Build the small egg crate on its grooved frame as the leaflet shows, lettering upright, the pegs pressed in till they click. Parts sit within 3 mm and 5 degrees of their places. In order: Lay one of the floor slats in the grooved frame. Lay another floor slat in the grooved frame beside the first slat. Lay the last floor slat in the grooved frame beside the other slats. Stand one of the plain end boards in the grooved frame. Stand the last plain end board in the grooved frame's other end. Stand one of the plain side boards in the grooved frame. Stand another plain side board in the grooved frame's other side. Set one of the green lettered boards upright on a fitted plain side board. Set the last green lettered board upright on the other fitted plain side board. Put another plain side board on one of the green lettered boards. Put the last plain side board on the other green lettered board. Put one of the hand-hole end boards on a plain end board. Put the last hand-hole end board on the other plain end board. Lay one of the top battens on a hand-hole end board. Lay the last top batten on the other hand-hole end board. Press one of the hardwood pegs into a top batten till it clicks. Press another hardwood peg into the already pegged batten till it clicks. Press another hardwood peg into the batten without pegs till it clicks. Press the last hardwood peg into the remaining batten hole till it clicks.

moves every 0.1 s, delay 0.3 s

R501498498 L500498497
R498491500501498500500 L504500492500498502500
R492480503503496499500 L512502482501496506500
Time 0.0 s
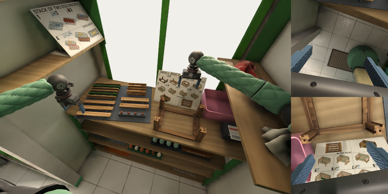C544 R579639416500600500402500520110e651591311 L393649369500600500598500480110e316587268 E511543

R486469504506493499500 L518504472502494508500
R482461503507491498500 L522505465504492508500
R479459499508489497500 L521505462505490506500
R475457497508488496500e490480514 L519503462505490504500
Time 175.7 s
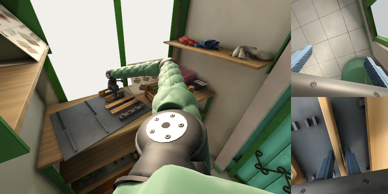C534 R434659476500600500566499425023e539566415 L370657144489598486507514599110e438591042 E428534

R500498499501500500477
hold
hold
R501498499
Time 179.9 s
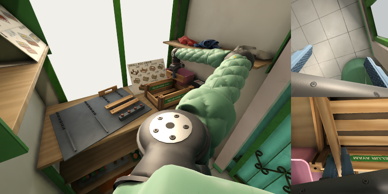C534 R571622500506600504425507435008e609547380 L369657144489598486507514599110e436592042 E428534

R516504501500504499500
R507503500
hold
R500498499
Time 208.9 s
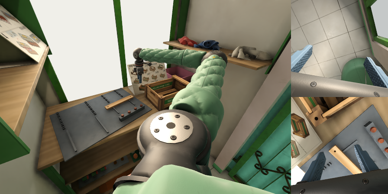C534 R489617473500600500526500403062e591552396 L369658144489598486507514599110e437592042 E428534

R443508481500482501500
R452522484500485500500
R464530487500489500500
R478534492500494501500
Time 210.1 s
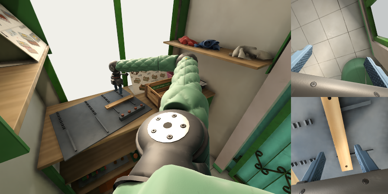C534 R448636460500600500566500425062e562558410 L370657144489598486507514599110e437591042 E428534

hold
R501498499
hold
R501498499
hold
R501498499
R501501499
R501515499
R501531499
R500540499
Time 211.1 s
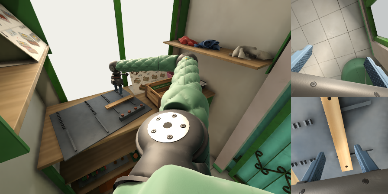C534 R448636461500600500566500425062e562558410 L370657144489598486507514599110e437591042 E428534

R500541499
R500535499
R501527499
R501516499
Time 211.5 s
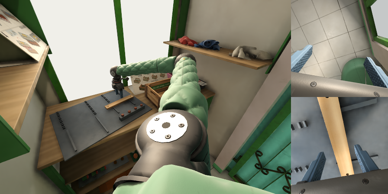C534 R448648461500600500566500425062e559559411 L370657144489598486507514599110e437591042 E428534

R501510498
hold
R500499499
R500498499500500500460
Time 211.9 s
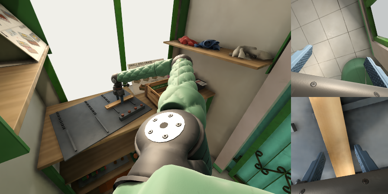C534 R449661461500600500566500425062e556561412 L370657144489598486507514599110e437591042 E428534

R501498499500500500460
R501498499500500500460
hold
R500498499500500500460
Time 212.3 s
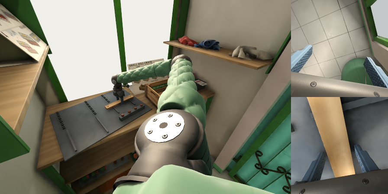C534 R448663461500600500566500425062e555561412 L370657144489598486507514599110e437591042 E428534

R500498499500500500490
R501498499500499500490
R501498499500499500490
hold
hold
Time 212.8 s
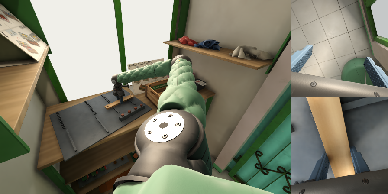C534 R448663461500600500566500425043e555561412 L370657144489598486507514599110e437591042 E428534

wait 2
R501486499
R501472499
R502457498500501501500
R504448497500503501500
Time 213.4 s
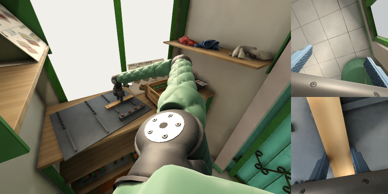C534 R448663461500600500566500425043e555561412 L370657144489598486507514599110e437591042 E428534

R513442497500508500500
R521443495500513499500e524495492 Le499506502
R528451494500518500500
R531465493500522500500
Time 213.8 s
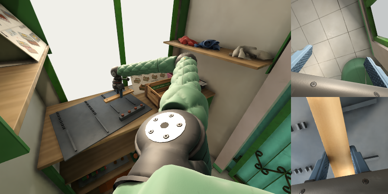C534 R450644460499600500564501423043e561558410 L370657144489598486507514599110e437591042 E428534

R532478493499523500500
R528488493499522500500
R527492494500522500500
R527495494500522500500
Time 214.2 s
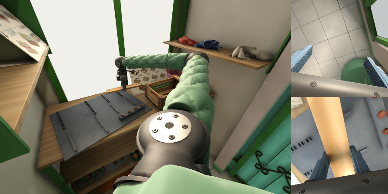C534 R461626458500600501540501408043e574555405 L370657144489598486507514599110e437591042 E428534

R527496494500523500500
R526497493500523500500e517497490
R526498494500522500500e518499489
R526498494499522500500e517497489
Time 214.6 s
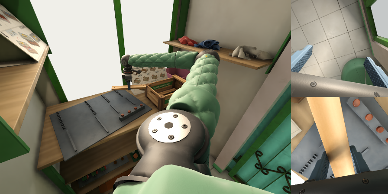C534 R473624456500600500507500400043e584552400 L370657144489598486507514599110e437592042 E428534

R525498494499522500500e515496490
R527498494500523500500e517495488
R527498494500522500500e518496487
R527498493500522500500
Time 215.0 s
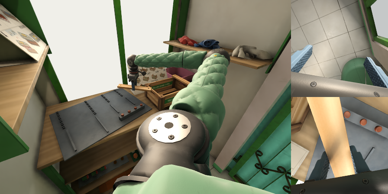C534 R484624454500600500474500404043e592549395 L370656144489598486507514599110e437591042 E428534

R527497494500523500500
R528499493500522500500
R529500493500522500500
R528500494500520500500e517498485
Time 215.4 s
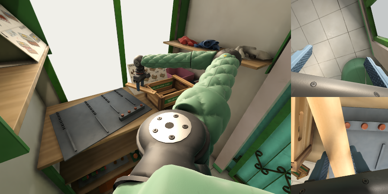C534 R495624451500600500443500418043e601548388 L369657144489598486507514599110e437592042 E428534

R525500494500517500500
R522502495500514500500
R517504496500509499500
R511504497500506500500
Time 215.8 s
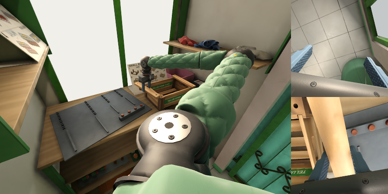C534 R507625449500600500420500440043e609545381 L369657145489598486507514599110e437592043 E428534

R505502498
R502499499500501500500
hold
hold
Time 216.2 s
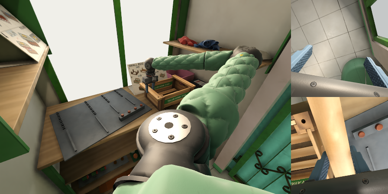C534 R512627448500600500413500451043e613544377 L369657145489598486507514599110e436592043 E428534

R508499512
R515500527e497504504
R517502532e495507506
R515503529500501500500
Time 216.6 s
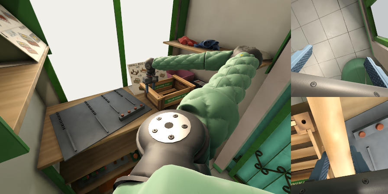C534 R513627449500600500413500451043e613544377 L369657145489598486507514599110e437592043 E428534

R511506521
R507508512
R504508504
R502507500
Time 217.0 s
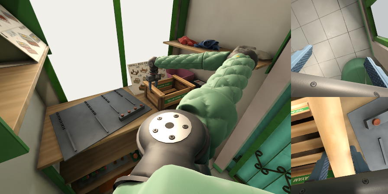C534 R520629462500600499412499452043e611546379 L369657144489598486507514599110e436592043 E428534

hold
R500500498
hold
hold
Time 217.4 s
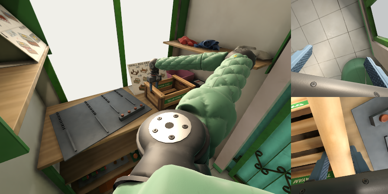C534 R521633464500600500412500452043e610546380 L369657144489598486507514599110e437592042 E428534

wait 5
R500498499500500500515
hold
hold
hold
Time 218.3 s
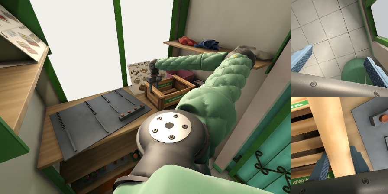C534 R521634464500600500412500452043e610546380 L369657144489598486507514599110e437592043 E428534

R501490498
R501476498
R496465494501497500482e504499496
R487463487500491500500
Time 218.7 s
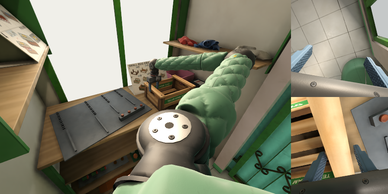C534 R521634464500600500412500452058e609546381 L369657144489598486507514599110e437592043 E428534

R480470481500486500500
R475481477500481500500
R473490475500478500500
R475495476500478500500
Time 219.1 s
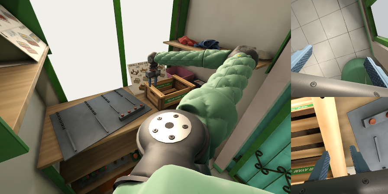C534 R517620461500600500417500445040e611545379 L369657144489598486507514599110e436592043 E428534

R476497477500478500500e493505507
R477498477500478500500
R477498477500478501500
R478498478499478500500
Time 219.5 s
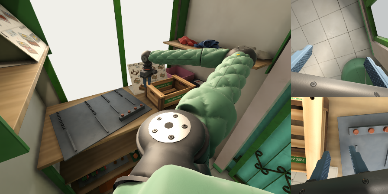C534 R507616452500600500435500424040e610544380 L369657145489598486507514599110e437592043 E428534

R478498479499478500500
R478498479500478500500e490504509
R478498479500478500500e491507509
R479498479500479500500
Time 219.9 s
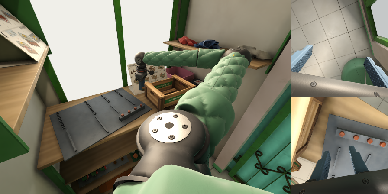C534 R496616442500600500468500405040e607545383 L369657145489598486507514599110e437592043 E428534

R479499479500478501500
R478499478500478501500
R478498478500478500500
R477498478500478500500
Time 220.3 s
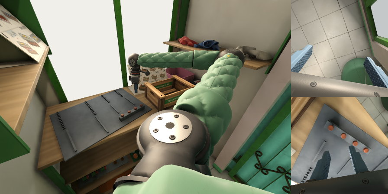C534 R486617433500600500500500400040e603548387 L369657145489598486507514599110e437592043 E428534

R475500477500478500500e483506513
R475503476500478500500e480507514
R474511475500478500500e479508515
R475521475500480500500
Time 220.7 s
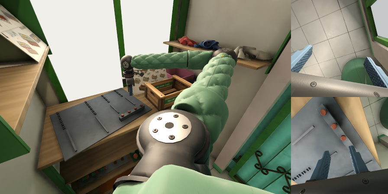C534 R476617424500600500533500406040e598548391 L369657145489598486507514599110e437592043 E428534

R479530479500484500500
R485535485500490500500
R493532492500495501500
R498524496
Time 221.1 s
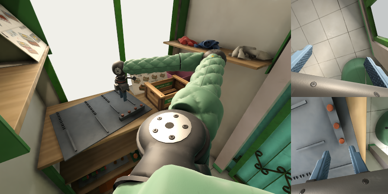C534 R465624414500600500560500420040e590551397 L370657145489598486507514599110e437592043 E428534

R501513498
R501505498500500500500
R500499499
hold
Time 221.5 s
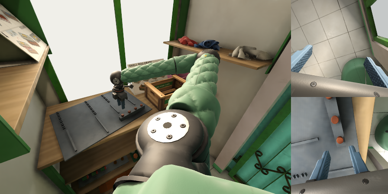C534 R462637411500600500566500425040e584551400 L370657145489598486507514599110e437592042 E428534

hold
R500512499500500500497
R500525499
R500530499e490506506
R501529499
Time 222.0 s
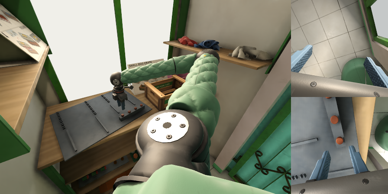C534 R462637411500600500566500425040e583551400 L370657145489598486507514599110e437592043 E428534

R501524499
R502519498
R501511498
R500505499
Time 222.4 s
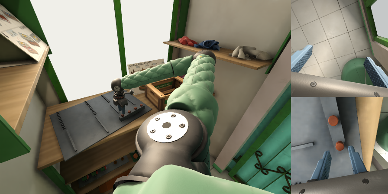C534 R461650411500600500566500425037e580553402 L370657145489598486507514599110e437592043 E428534

R500501500
R501500499
R501499499500500500463
hold
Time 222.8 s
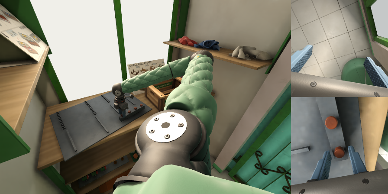C534 R461656411500600500566500425037e578553403 L370657145489598486507514599110e437592043 E428534

hold
R501499499
hold
hold
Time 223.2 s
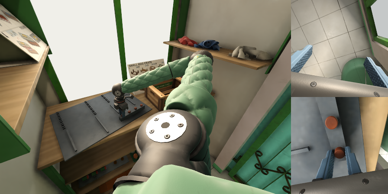C534 R461656411500600500566500425025e578553403 L370657145489598486507514599110e437592043 E428534

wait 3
R501499500
hold
hold
R501499499
hold
R501493499
R501481499
R501467499
R501456499e510499495
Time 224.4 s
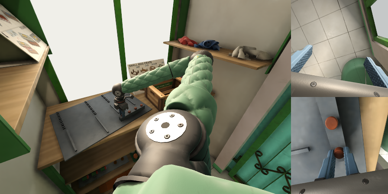C534 R462656411500600500566500425019e578553403 L370657145489598486507514599110e437592043 E428534

R502446502e514500493
R505440507e515498492
R510441515500501500500e513499492
R515443526500502500500e516499491
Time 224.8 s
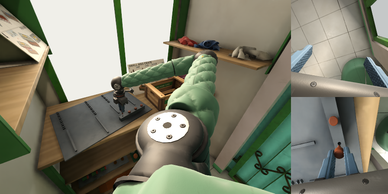C534 R462642411500600500566500425019e582553401 L370658145489598486507514599110e437592043 E428534

R522457536500503500500
R528472546500504500500
R531484552500504500500
R533494555501504499500e507498495
